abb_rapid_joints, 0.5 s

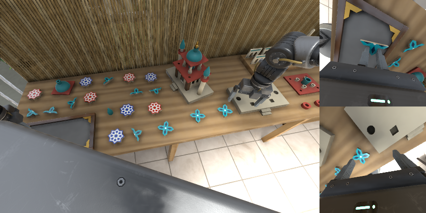R joints 97 21 -124 78 -60 13 -35, 601 -240 87, 0 0 -100, 5 -100 0, 110. L joints 87 111 -110 111 -69 -7 39, 181 637 70, 0 -1 -100, 77 63 0, 21. Torso joints 722. Base. Head 17 57. Camera 116 21 645, 51 16 -84, 30 -96 0
T_ROB_R: MoveAbsJ [97.2,21.1,-124.0,77.7,-60.4,13.0,-35.0], vmax, fine, tool0;
T_ROB_R: g_MoveTo 110.0;
T_ROB_L: MoveAbsJ [87.3,110.6,-109.7,111.4,-68.7,-6.6,38.5], vmax, fine, tool0;
T_ROB_L: g_MoveTo 20.8;
Set_torso [722.5];
Set_base [0.0,0.0,0.0];
Set_head [17.2,57.4];

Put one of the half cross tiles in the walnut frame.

T_ROB_L: MoveAbsJ [85.4,114.8,-113.7,104.8,-62.5,-4.9,16.1], vmax, fine, tool0;
T_ROB_L: g_MoveTo 12.0;
Set_head [17.2,57.3];
